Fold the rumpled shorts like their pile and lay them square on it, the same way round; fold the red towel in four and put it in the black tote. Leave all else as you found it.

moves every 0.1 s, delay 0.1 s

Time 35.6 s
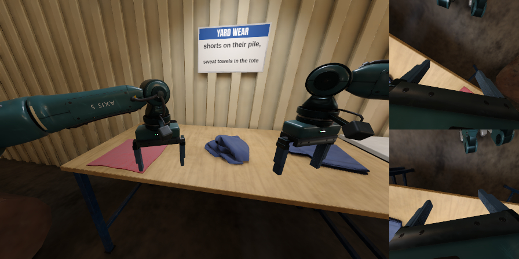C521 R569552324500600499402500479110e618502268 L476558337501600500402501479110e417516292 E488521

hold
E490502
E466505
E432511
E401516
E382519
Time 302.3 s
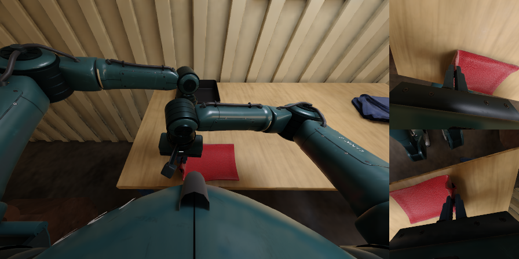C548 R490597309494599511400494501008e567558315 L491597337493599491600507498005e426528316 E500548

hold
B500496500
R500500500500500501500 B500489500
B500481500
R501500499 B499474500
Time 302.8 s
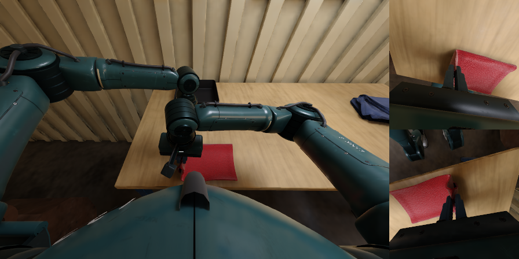C548 R490597309493599511400493501008e566558315 L491597337493599491600507498005e426528316 E500548

B499470500
B499469500
R500500500 B500469500
B500471501
B500475501
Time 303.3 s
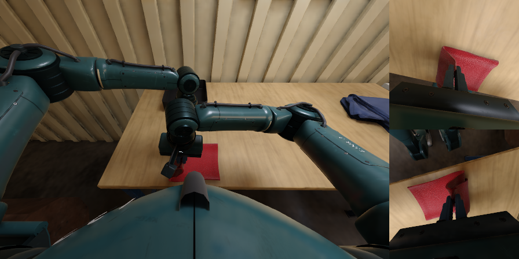C548 R489597309493599511400493501008e565558315 L491597337493599491600507498005e425528316 E500548

B499481500
B500489500
hold
hold
hold
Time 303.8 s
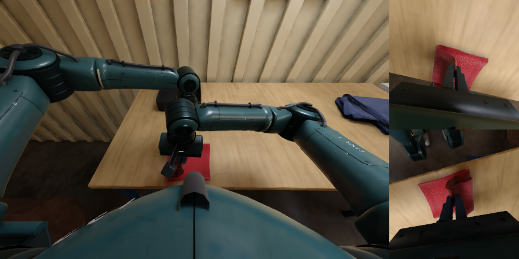C548 R490597309493599511400493501008e567558315 L491597337493599491600507498005e427528316 E500548

L500500500
hold
hold
R507505499500500504500 L508505500500500504500
R515511499500499508500 L516511500500501508500
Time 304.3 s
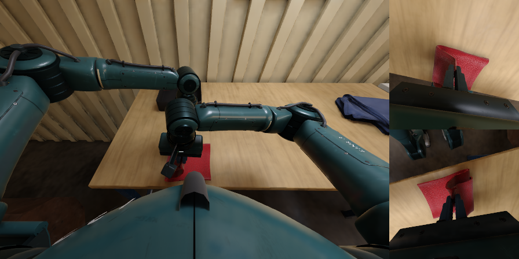C548 R491598309491599511400491501008e570559314 L492598337491599491600508498005e429528317 E500548

R520513499500499509500 L519513500501501510500
R518512498500499509500 L518512500501501509500
R515512498500499508500 L516513499501501508500
R515513498500499507500 L515513499500501508500
R514513499500499507500 L515512500500501508500
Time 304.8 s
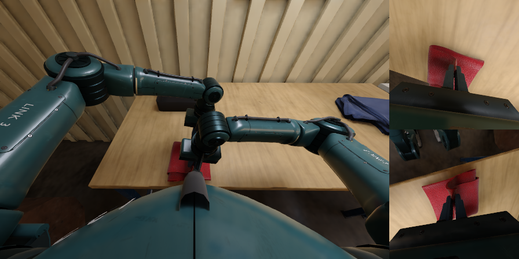C548 R500605308476596511403476499008e588565306 L501605337475596491597525496005e447532319 E500548

R514512499500499507500 L514512500501501507500
R512511499500500507500 L512512500501501507500
R510511499501500507500 L511511500500501507500
R510511499501499507500 L510511500500501507500
R509510499500499507500 L509509500501501507500
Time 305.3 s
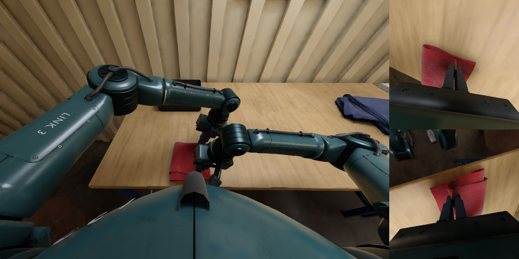C548 R505610308464593512407464498008e599569298 L508611337464593491593536494005e459536317 E500548

R505506499 L506505500
R502502499 L502502501500500502500
R500500500 L499500501
hold
L500500501
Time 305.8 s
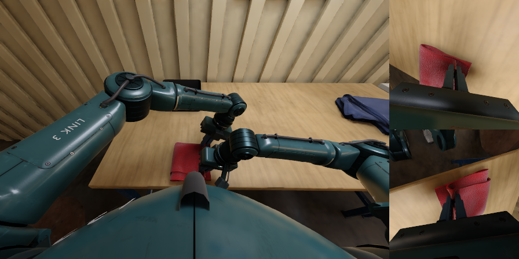C548 R507613308460591511408460497008e605570293 L510613337459591492591541494005e466539315 E500548

R500502500500500502500 L500502501501500502500
R501504500500499504504 L501504500501500504510
R502503499 L502503500500500503507
R502500499500500501510 L502500500500501501517
R504498500500500499500 L504499501500500499500
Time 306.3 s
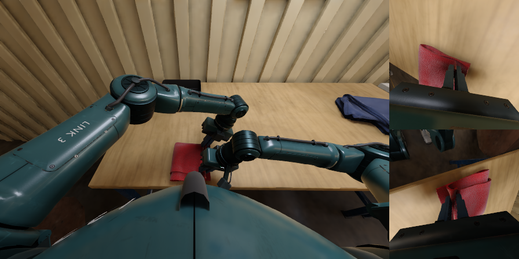C548 R508614308456589511410457497017e607570291 L510614337456589492590544494005e468540315 E500548

R507498500500500498510 L507499500500500498526e505498499
R509499500500501497500 L509499499500500497500e505496499
R510500500500501496509 L510499500500500496530
R511500500500501494500 L511499500500499495500
R513501499499501493500 L513501499500499493500
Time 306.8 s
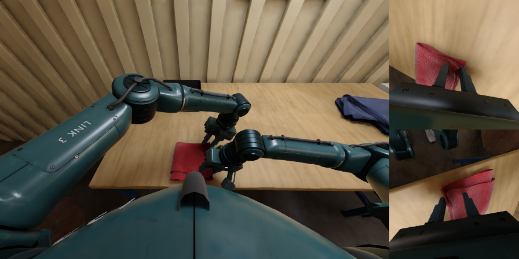C548 R513613308463592512407463498040e608568291 L515613337462592492592538495037e470540314 E500548

R515500500499501491500 L516500499500499491500
R517500500499501490500 L517500500500499490500
R511500499499500493500 L512500500500500493500
R504500500
hold
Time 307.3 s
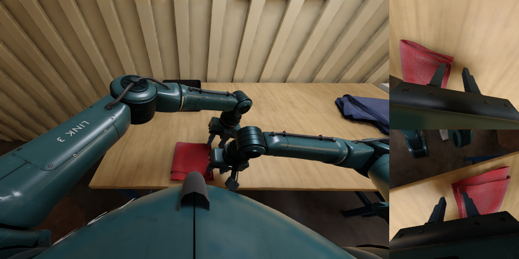C548 R519613307474596511403474499040e608566292 L521613337474596492596526496041e469540314 E500548

R500500500
R500498500 L499498500500500499500
R498489500500501496500 L498489500500499495500
R495480500500501491505e479489524 L495479500500499491505
R488478500500501491500 L489478500500499492500
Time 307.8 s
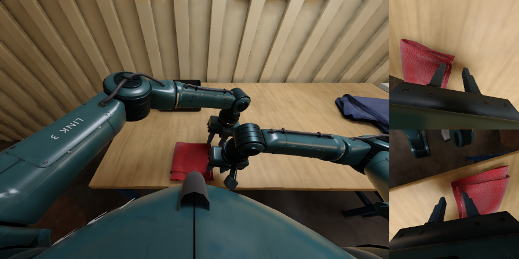C548 R518610308478597511402478500040e607565294 L520610337479597492598521496041e466539315 E500548

R483481501499501493500 L483481500500499494500
R480483501499500495500 L481483500500499495500e468485504
R479483501500500496500 L479483501499500496500
R479484501500501496500 L479483501499500496500
R481485501500501496500 L481485500500500496500
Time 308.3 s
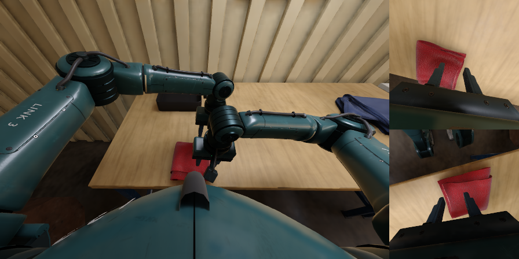C548 R509600308490599511401490501045e591560307 L511600337489599492599510497046e449531318 E500548

R488491500500500497500 L488491500500500497500
L496497500
R500500500
hold
hold
